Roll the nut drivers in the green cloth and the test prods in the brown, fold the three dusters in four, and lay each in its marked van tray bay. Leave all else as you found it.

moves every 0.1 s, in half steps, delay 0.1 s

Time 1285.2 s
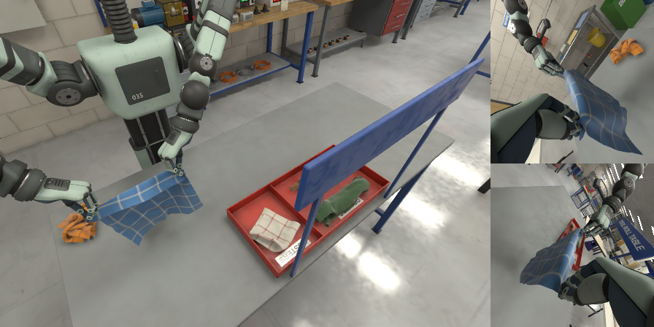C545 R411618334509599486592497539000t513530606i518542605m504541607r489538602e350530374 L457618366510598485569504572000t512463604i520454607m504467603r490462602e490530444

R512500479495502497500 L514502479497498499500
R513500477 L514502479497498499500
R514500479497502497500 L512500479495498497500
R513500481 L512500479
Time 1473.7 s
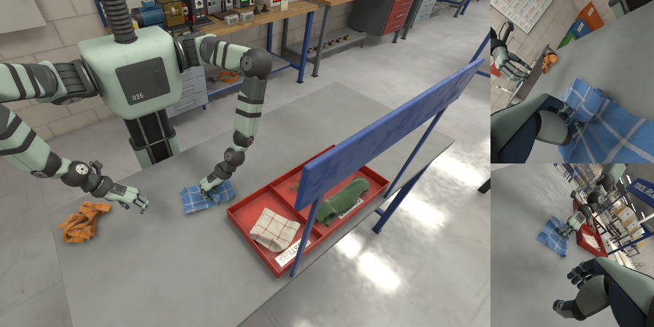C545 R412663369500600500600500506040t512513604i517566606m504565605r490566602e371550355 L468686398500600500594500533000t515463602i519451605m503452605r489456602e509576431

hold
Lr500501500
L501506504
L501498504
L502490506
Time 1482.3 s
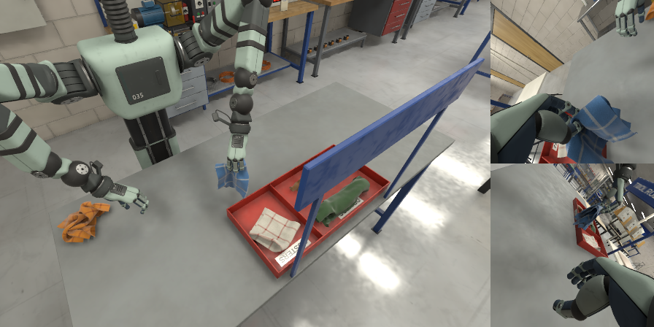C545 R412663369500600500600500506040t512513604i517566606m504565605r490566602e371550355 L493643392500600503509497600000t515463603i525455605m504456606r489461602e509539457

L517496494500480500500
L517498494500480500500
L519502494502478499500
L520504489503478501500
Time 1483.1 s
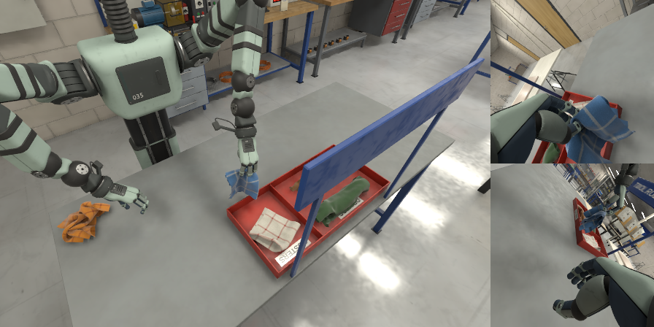C545 R412663369500600500600500506040t512513604i517566606m504565605r490566602e371550355 L502643387498600506474494596000t514463603i525455605m504456606r489461602e505538451

L518504490503478501500
L520502489503478501500
L520504489503478501500
L520504489502478499500
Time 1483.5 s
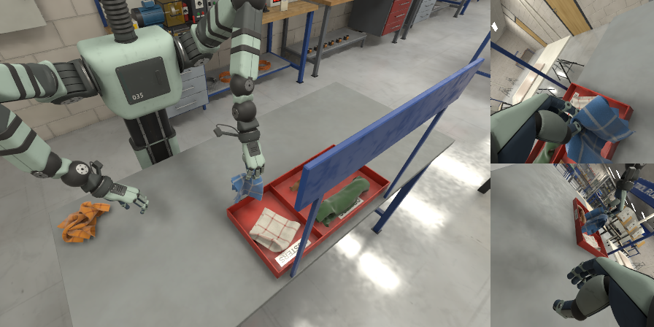C545 R412663369500600500600500506040t512513604i517566606m504565605r490566602e371550355 L506644384495600507458492590000t514463603i525455605m504456606r489461602e503539447

L518502490502478499500
L518502490503478501500
L520504489503478501500
L516502491502482499500
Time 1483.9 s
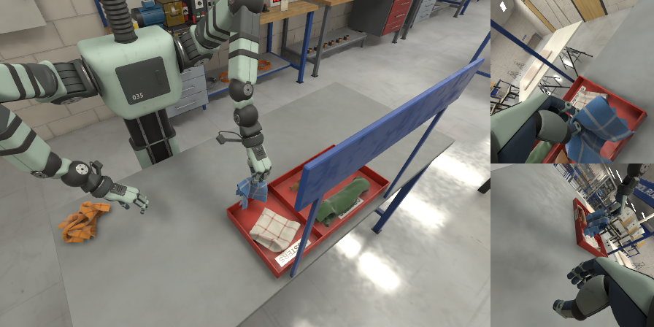C545 R412663369500600500600500506040t512513604i517566606m504565605r490566602e371550355 L510645382494599508445490583000t514463603i525455605m504455606r489461602e501540444

L508500498502490499500
hold
hold
hold
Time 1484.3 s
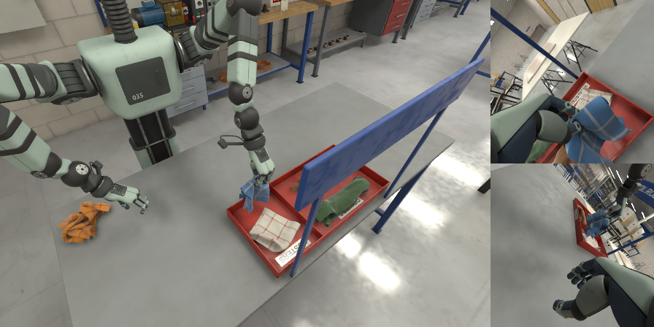C545 R412663369500600500600500506040t512513604i517566606m504565605r490566602e371550355 L512646381494599509440489579000t514463603i525455605m504455606r489461602e500541441

hold
hold
hold
hold
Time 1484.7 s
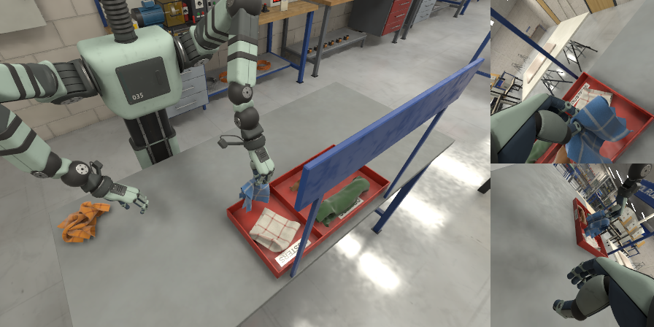C545 R412663369500600500600500506040t512513604i517566606m504565605r490566602e371550355 L512646381494599509440489579000t514463603i525455605m504455606r489461602e500541441

hold
hold
hold
hold
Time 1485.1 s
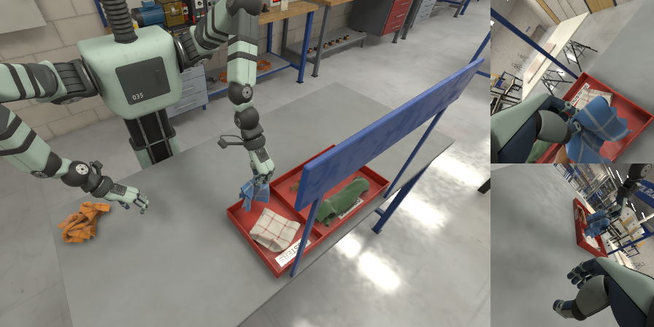C545 R412663369500600500600500506040t512513604i517566606m504565605r490566602e371550355 L512646381494599509440489579000t514463603i525455605m504455606r489461602e500541441

hold
hold
hold
hold
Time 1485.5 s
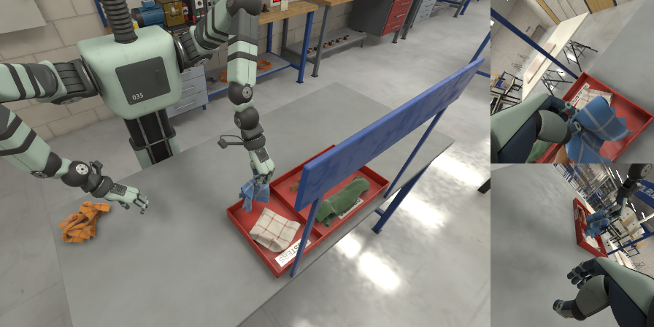C545 R412663369500600500600500506040t512513604i517566606m504565605r490566602e371550355 L512646381494599509440489579000t514463603i525455605m504455606r489461602e500541441

hold
L498504507
L499512511
L500514513
L498514513501500502500
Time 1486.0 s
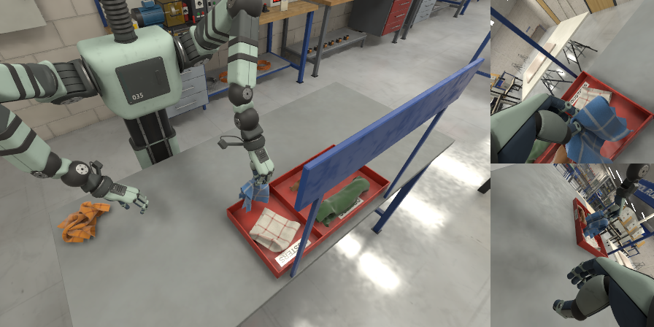C545 R412663369500600500600500506040t512513604i517566606m504565605r490566602e371550355 L511648382494599509440489579000t514463603i525455605m504455606r489461602e501542441

L498514513
L500514513
L500512513
L497514511
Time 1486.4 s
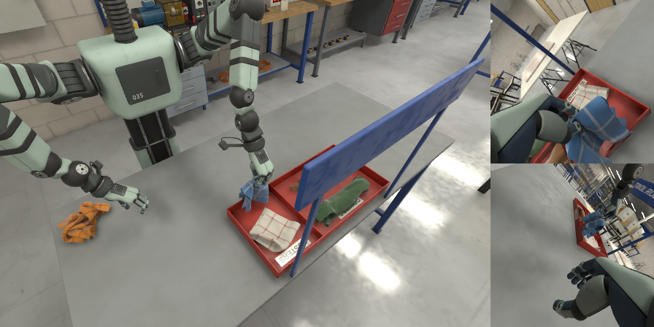C545 R412663369500600500600500506040t512513604i517566606m504565605r490566602e371550355 L511651384493599509440488579000t514463603i525455605m504455606r489461602e502543441

L498516507
L501518504503500501500
L503516501
L500518500e511520494
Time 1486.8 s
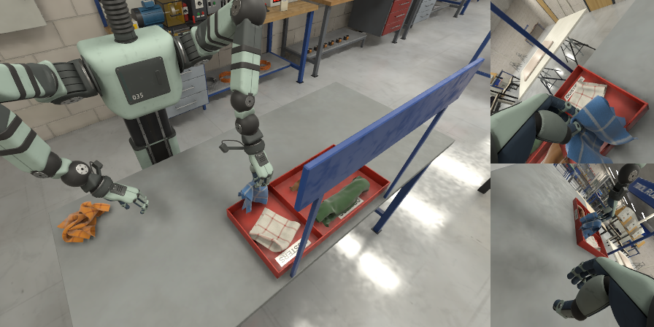C545 R412663369500600500600500506040t512513604i517566606m504565605r490566602e371550355 L511654385492599510440487579000t514463603i525455605m504455606r489461602e503545440

L500518500e509520495
L500518500501500502500
L503514495
L507512489503500501500
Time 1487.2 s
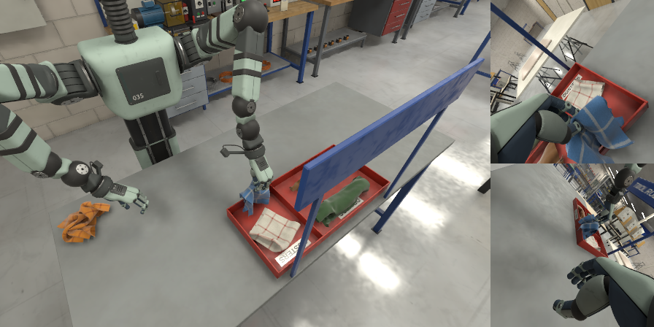C545 R412663369500600500600500506040t512513604i517566606m504565605r490566602e371550355 L512659384491599511440486579000t514463603i525455605m504455606r489461602e505549438

L511514488503500501500
L511514488503500501500
L509514489503500501500
L509512489
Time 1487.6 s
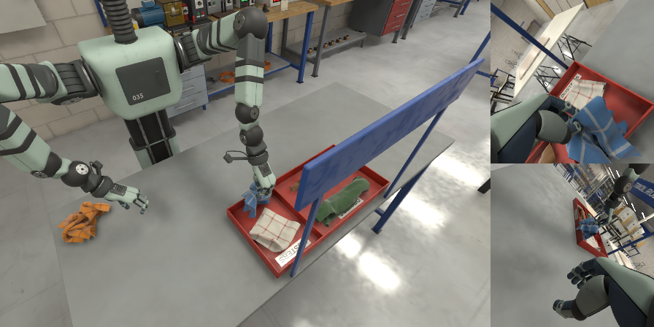C545 R412663369500600500600500506040t512513604i517566606m504565605r490566602e371550355 L514662381490599513441484579000t514463603i525455605m504455606r489461602e505553436

L508512487501500502500
L510510486501500504500
L510508486503500501500
L511510488503500501500
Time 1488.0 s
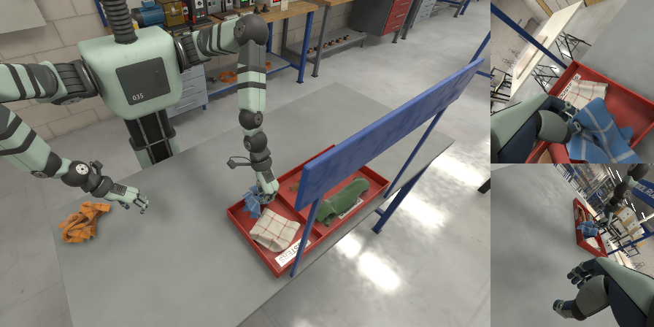C545 R412663369500600500600500506040t512513604i517566606m504565605r490566602e371550355 L516664378489598514441482579000t514463603i525455605m504455606r489461602e505556434

L508510487
L508510487503500501500
L510508486
L511510488501500502500
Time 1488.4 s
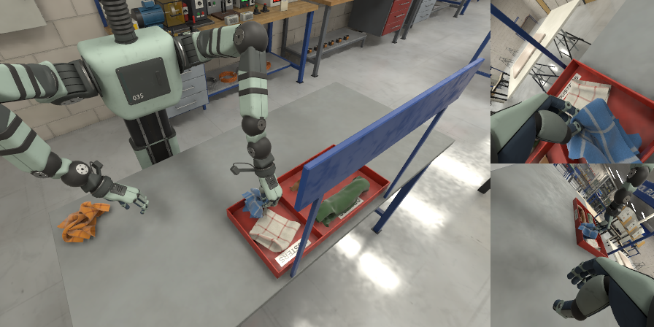C545 R412663369500600500600500506040t512513604i517566606m504565605r490566602e371550355 L518667375488598516441480578000t514463603i525455605m504455606r489461602e504559432

L509510489501500502500
L511508488503500501500
L510508486503500501500
L510510486
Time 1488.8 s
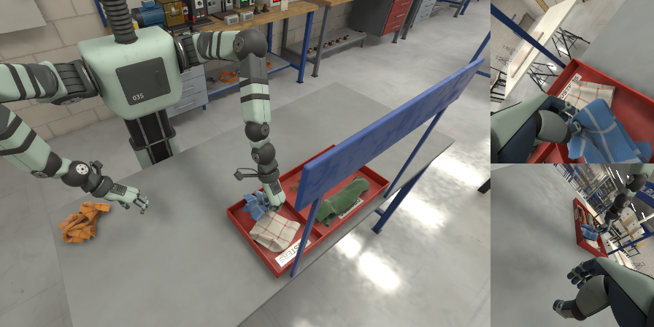C545 R412663369500600500600500506040t512513604i517566606m504565605r490566602e371550355 L521669372487598518442478578000t514463603i525455605m504455606r489461602e504563430

L510510486501500502500
L512508486
L512510486503500501500
L510510486
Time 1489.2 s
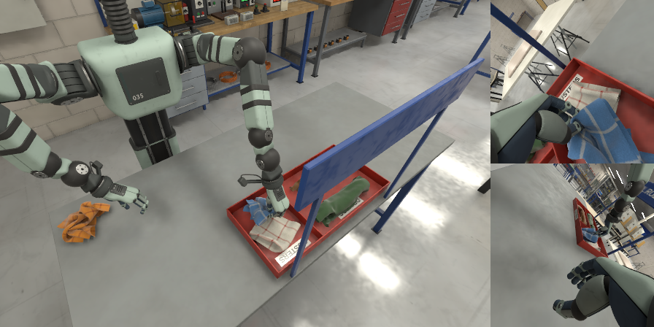C545 R412663369500600500600500506040t512513604i517566606m504565605r490566602e371550355 L524672368485597519442476578000t514463603i525455605m504455606r489461602e503569427

L510510486
L511508488500500500500
L506504494
hold
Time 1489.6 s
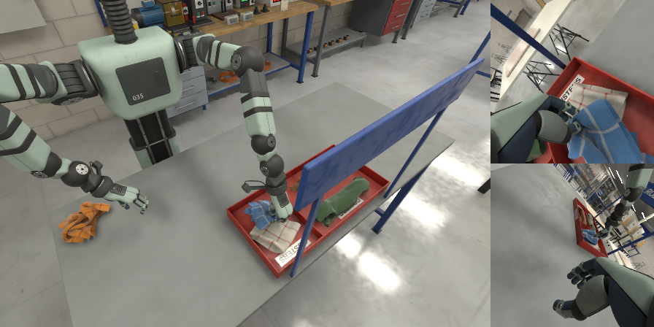C545 R412663369500600500600500506040t512513604i517566606m504565605r490566602e371550355 L526674365485597520442475578000t514463603i525455605m504455606r489461602e502572425

hold
hold
hold
L503502497501500502500
L508506491
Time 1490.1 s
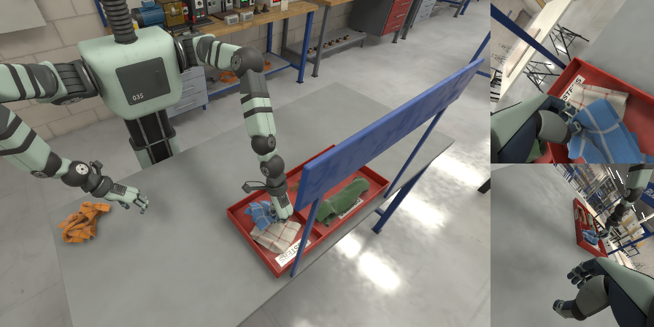C545 R412663369500600500600500506040t512513604i517566606m504565605r490566602e371550355 L526674365485597520442475578000t514463603i525455605m504455606r489462602e502573425

L510508486
L510506486
L510506486502500499500
L509506489
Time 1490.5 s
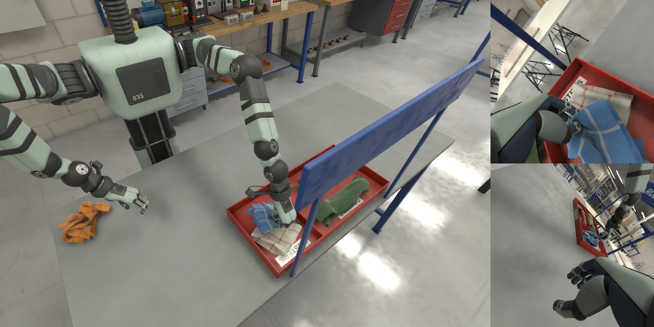C545 R412663369500600500600500506040t512513604i517566606m504565605r490566602e371550355 L528676361484596521442474577000t514463603i525455605m504455606r489461602e501579423

L508506491
L508504491497498499500
L508504491
L506504494497500499500
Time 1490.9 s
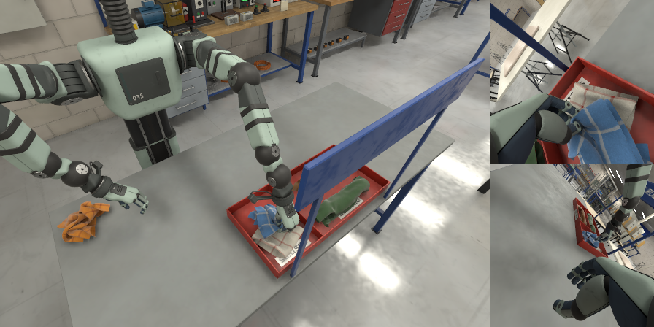C545 R412663369500600500600500506040t512513604i517566606m504565605r490566602e371550355 L530677358484597521442474577000t514463603i525455605m504455606r489462602e500582422

L506504494
L504502494
L501502497
hold
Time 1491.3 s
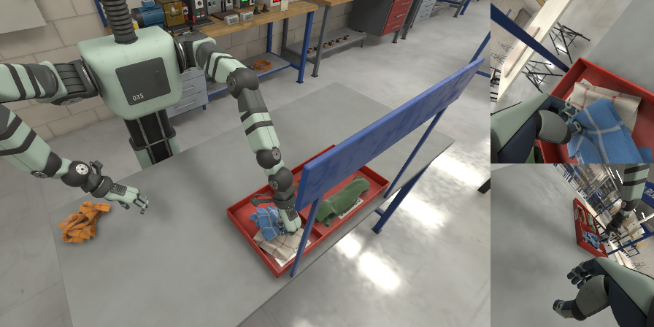C545 R412663369500600500600500506040t512513604i517566606m504565605r490566602e371550355 L531678356485597520442475577000t514463603i525455605m504455606r489461602e499586421

L499498503
hold
Lt502478489
Lt501488494i493508496m500502497r499493501
Lt499508501i494493500m499490500r498479502
Lt499523502i494481500m499480500r499476500
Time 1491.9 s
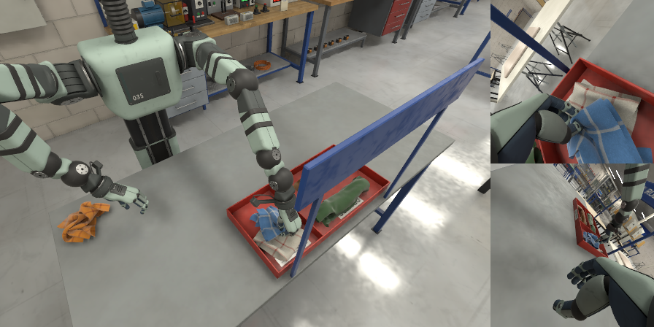C545 R412663369500600500600500506040t512513604i517566606m504565605r490566602e371550355 L531678356485597520442475577000t514463603i523454606m504454605r489458603e499586421

Lt499526502i496481500m500482500r501480499
Li498485500m500487500r502490498
Lt500508500i499494500r501495499
Lm500498500
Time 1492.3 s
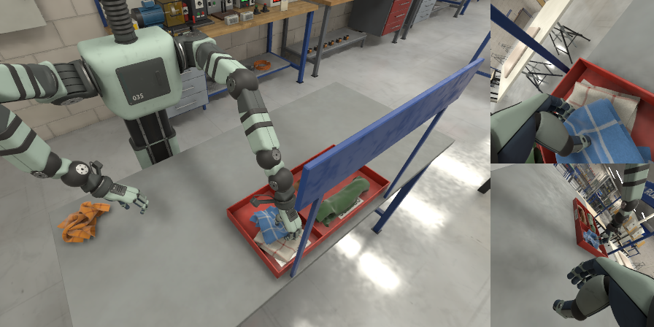C545 R412663369500600500600500506040t512513604i517566606m504565605r490566602e371550355 L531678356485597520442475577041t512488604i518434605m503434606r490435602e499586421

hold
Lt500499500
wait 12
L499498504
hold
hold
L501488502497500497500
L501478502494500496500
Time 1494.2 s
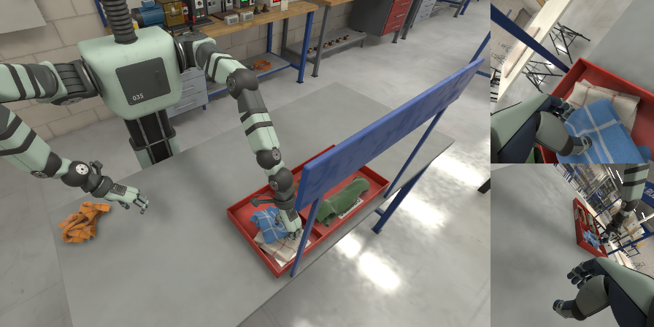C545 R412663369500600500600500506040t512513604i517566606m504565605r490566602e371550355 L531678356485597520442475577040t513487605i517434606m503434606r489434602e499585421

L501474502494500496500
L501476502495500497500
L501476502494500496500
L501474502494500496500
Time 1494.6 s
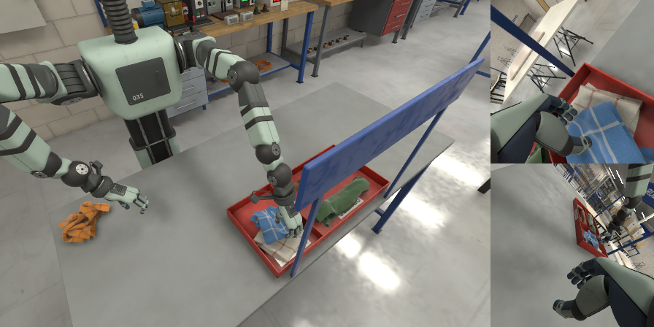C545 R412663369500600500600500506040t512513604i517566606m504565605r490566602e371550355 L532673356488598516441480578040t513487605i517434606m503434606r489434602e500579422

L499474509492498496500
L497472516492498496500
L494472519492498494500
L494472519494498494500
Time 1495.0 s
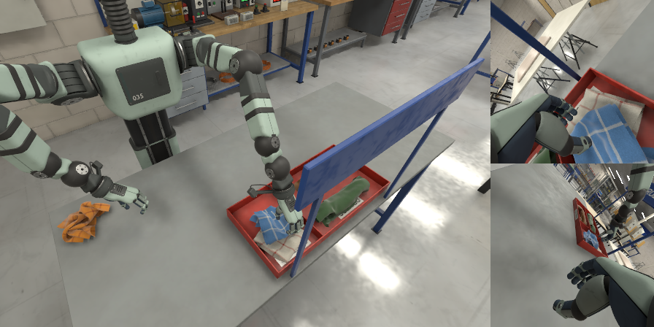C545 R412663369500600500600500506040t512513604i517566606m504565605r490566602e371550355 L532668357491599511440486579040t513487605i517434606m503434606r489434602e501573424

L494472519494498494500
L495474518492498494500
L495474518492498496500
L495474516494498496500
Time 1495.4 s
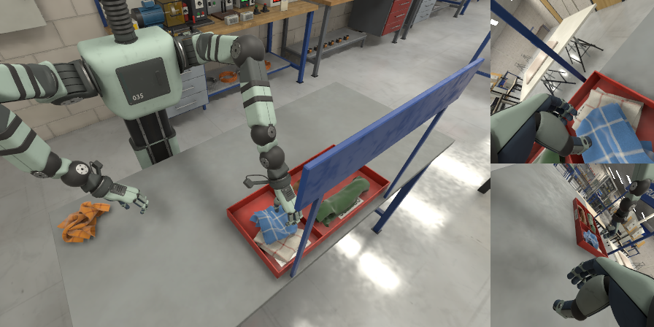C545 R412663369500600500600500506040t512513604i517566606m504565605r490566602e371550355 L530662361496600505438494578040t513487605i517434606m503434606r489434602e503563429

L497484511497498497500
hold
hold
hold
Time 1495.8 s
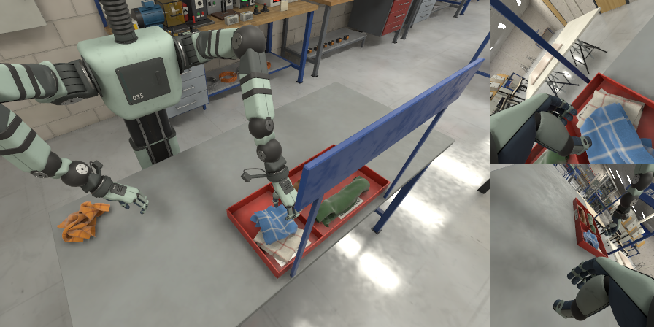C545 R412663369500600500600500506040t512513604i517566606m504565605r490566602e371550355 L530659362498600503437497578040t513487605i517434606m503434606r489434602e503561430

hold
R495494491t500501500i500499500r500499500 L480492511498512501500t500499500i500501500m500501500r500501500
R489488480m500499500 L462488519497524499500
R486486477500502500500 L458486520497528499500
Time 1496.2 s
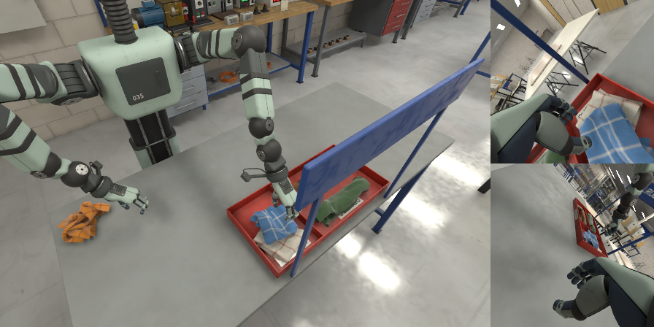C545 R412663368500600500600500506040t512513604i517566606m504565605r490566602e371550355 L528659363498600503440497580040t513487605i517434606m503434606r489434602e503560431

R487488479 L457486518497528499500i500501500m500501500
R490488476 L457488518497528499500e508482518
R490488476 L457488518498528501500e507486517
R490486476 L457488518498528501500e505486515
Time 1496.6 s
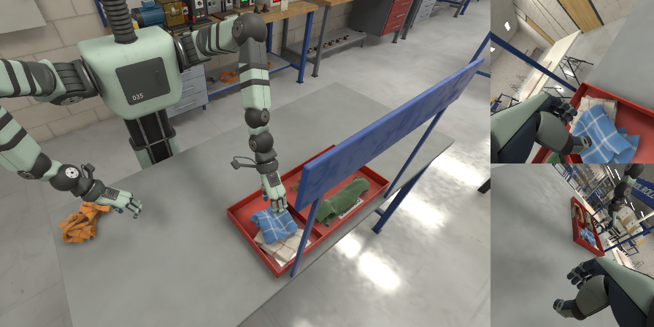C545 R409660361500600500600500505038t512514604i517565606m504565605r490565602e368546357 L518656367500600501461499592038t513486605i517435606m503435606r489435602e505553435

R488486477 L457486518497528499500e504486513
R489486478 L456486519499528498500
R489488478 L456488519500528500500
R493492479 L452496514500530500500
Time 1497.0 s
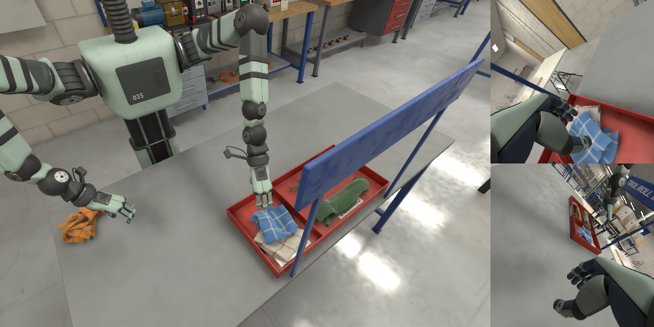C545 R407658357500600500600500505038t512514604i517565606m504565605r490565602e366544358 L510654369501600500479500598038t513486605i517435606m503435606r489435602e505550438

R496496482 L446500509498530501500
R497498484 L443504506500530500500
R498498486 L443504506500530500500
R498496486 L444502508501530502500
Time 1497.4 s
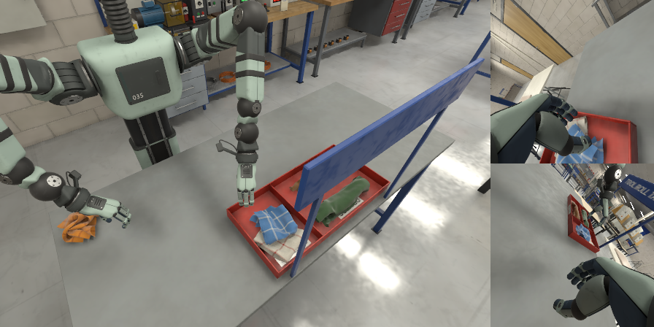C545 R406657352500600500600500505038t512514604i517565606m504565605r490565602e365544359 L497654371501600500504500600038t513486605i517435606m503435606r489435602e503549437

R498496486 L442502508501530502500
R498496486 L444502508500530500500
R497496484 L443504506500532500500
R497496484 L443502506500530500500
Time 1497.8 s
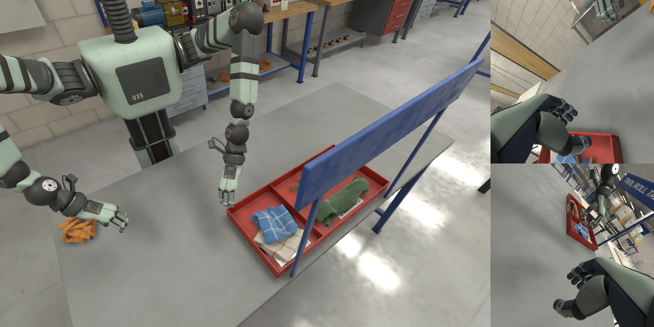C545 R406656348500600500600500505038t512514604i517565606m504565605r490565602e365544359 L486655372500600500524500597038t513486605i517435606m503435606r489435602e501549435

R498498486 L443502506498530501500
R498498486 L444502508498530501500
R498496488 L448502508500528500500
R498496492 L466502507500518500500
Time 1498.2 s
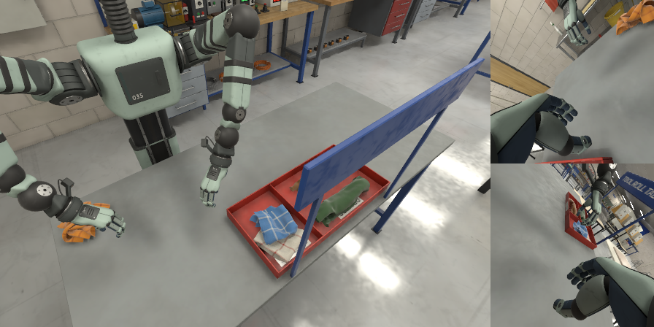C545 R405656344500600500600500505038t512514604i517565606m504565605r490565602e364544358 L472656373500600499548500588038t513486605i517435606m503435606r489435602e497550431

hold
hold
hold
hold
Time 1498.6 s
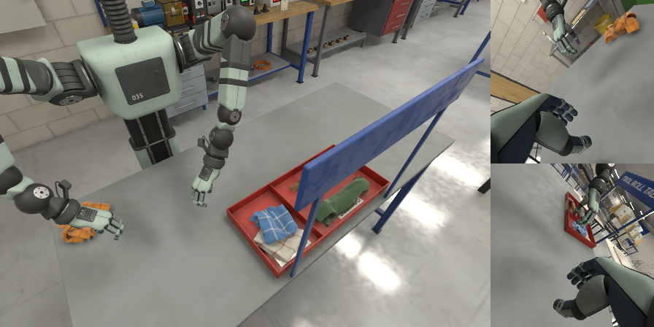C545 R405656343500600500600500505038t512514604i517565606m504565605r490565602e364544358 L469656373500600499553500585038t513486605i517435606m503435606r489435602e497550430

R501498504 L501498502
R504498505
L501498502
hold
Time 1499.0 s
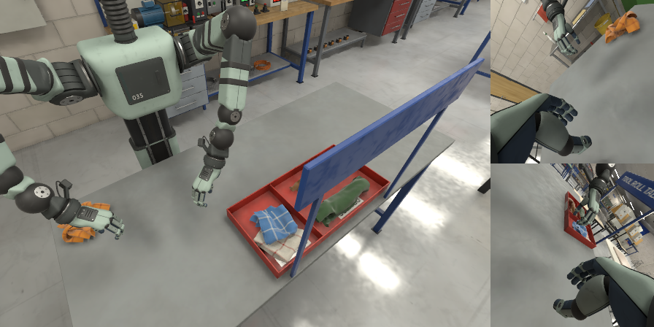C545 R405656343500600500600500505038t512514604i517565606m504565605r490565602e364544358 L469656373500600499553500585038t513486605i517435606m503435606r489435602e497550430

hold
hold
B495496500
B487488500
B478479500
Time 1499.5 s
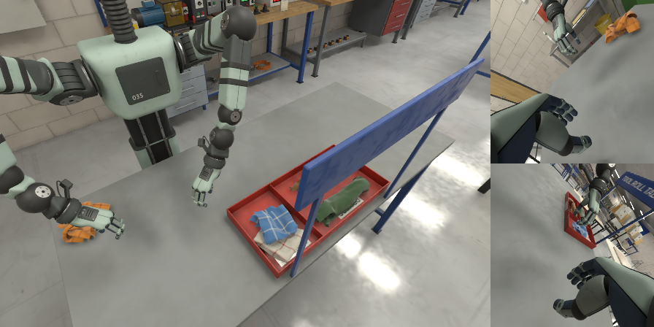C545 R405656344500600500600500505038t512514604i517565606m504565605r490565602e363544359 L469656373500600500553500585038t513486605i517435606m503435606r489435602e496550431

B469471500
B462465499
B457461499
B455458500
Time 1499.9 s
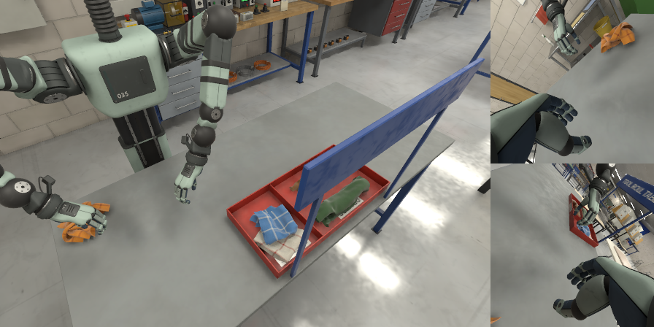C545 R388656347500600500600500505038t512514604i517565606m504565605r490565602e346544363 L452656377500600499553500585038t513486605i517435606m503435606r489435602e479550434

B454457500
B455459500
B458462500
L503500503 B463466500
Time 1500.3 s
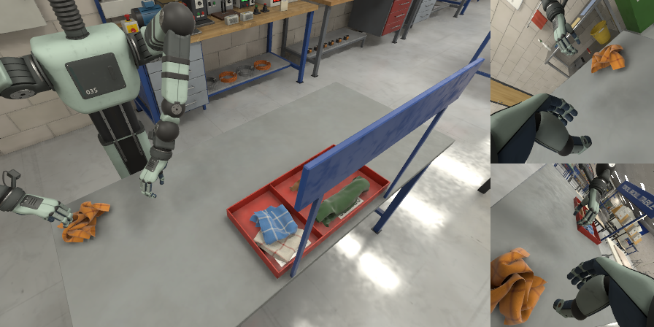C545 R360656353500600500600500505038t512514604i517565606m504565605r490565602e320544368 L424656382501600499553500585038t513486605i517435606m503435606r489435602e452550440

B470472499
B477478499
B487488500
hold
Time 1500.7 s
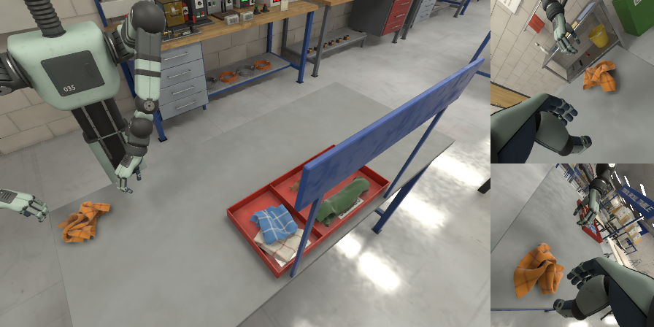C545 R341656357500600500600500505038t512514604i517565606m504565605r490565602e302544372 L406656386501600499553500585038t513486605i517435606m503435606r489435602e434550444

hold
hold
hold
hold
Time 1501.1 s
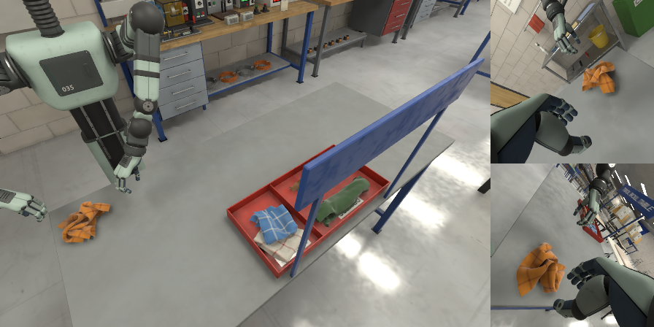C545 R342656357500600500600500505038t512514604i517565606m504565605r490565602e300544372 L406656387500600500553500585038t513486605i517435606m503435606r489435602e433550444

hold
hold
hold
hold
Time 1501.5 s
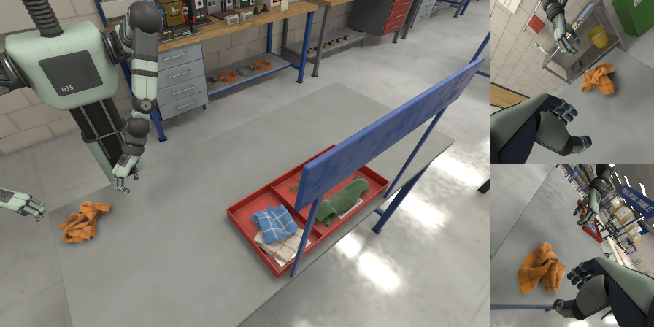C545 R340656357500600500600500505038t512514604i517565606m504565605r490565602e300544372 L405656387501600499553500585038t513486605i517435606m503435606r489435602e433550444

hold
R501508510500488500500t500502500i500497500m500497500r500497500 L483506499500494500500t500498500i500503500m500503500r500503500
R504520518500476500500m500499500r500496500 L467514496500488500500t500496500m500502500
R506524519500470500500t501511498i500493498m500497499 L462520493500486500500t501487498i500508499m500504499
